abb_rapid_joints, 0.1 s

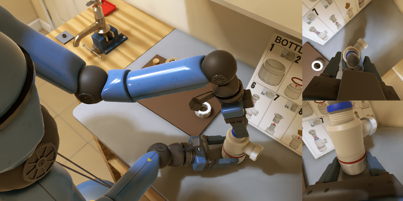R joints -21 -9 81 -87 -46 -79, 528 -212 30, 87 -43 -24, -44 -90 0, 67. L joints -43 37 74 0 -91 2, 543 -218 182, 25 -23 -94, -66 -75 1, 61. Torso joints 698. Camera 135 -481 884, 30 54 -79, 81 -58 -9
T_ROB_R: MoveAbsJ [-21.5,-8.7,80.9,-87.3,-46.0,-78.9], vmax, fine, tool0;
T_ROB_R: g_MoveTo 67.1;
T_ROB_L: MoveAbsJ [-43.2,37.0,73.6,-0.1,-90.8,1.7], vmax, fine, tool0;
T_ROB_L: g_MoveTo 61.1;
Set_torso [697.9];

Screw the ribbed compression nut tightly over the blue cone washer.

T_ROB_R: MoveAbsJ [-21.6,-8.7,80.9,-87.5,-46.1,-78.8], vmax, fine, tool0;
T_ROB_R: g_MoveTo 58.0;
T_ROB_L: MoveAbsJ [-42.3,37.1,79.4,1.2,-96.9,10.9], vmax, fine, tool0;
T_ROB_L: g_MoveTo 64.1;
